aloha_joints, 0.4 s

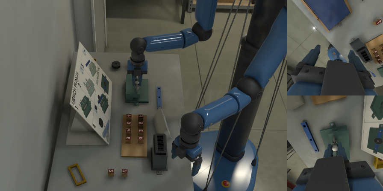R joints 21 -8 103 0 -94 -70, 364 -324 99, 0 0 -100, 75 -66 0, 20. L joints 0 27 75 0 -102 0, 594 215 198, 0 0 -100, 0 -100 0, 94. Torso joints 816. Base. Camera 1353 772 1430, -50 -52 -69, -75 66 4
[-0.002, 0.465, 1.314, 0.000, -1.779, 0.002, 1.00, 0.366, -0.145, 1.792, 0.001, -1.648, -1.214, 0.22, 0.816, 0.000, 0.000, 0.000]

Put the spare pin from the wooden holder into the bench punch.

[-0.002, 0.465, 1.314, 0.000, -1.779, 0.002, 1.00, 0.366, -0.142, 1.738, 0.001, -1.595, -1.215, 0.00, 0.816, 0.000, 0.000, 0.000]
